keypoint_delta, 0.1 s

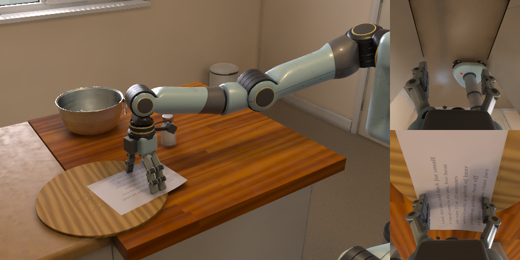R -137 644 987, -3 100 -3, -67 0 74, 104. L 267 708 497, 8 99 6, -55 0 83, 104. Camera 1565, 0 45 90, 100 0 0

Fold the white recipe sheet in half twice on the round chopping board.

R496504496497498496497500495 L499501500
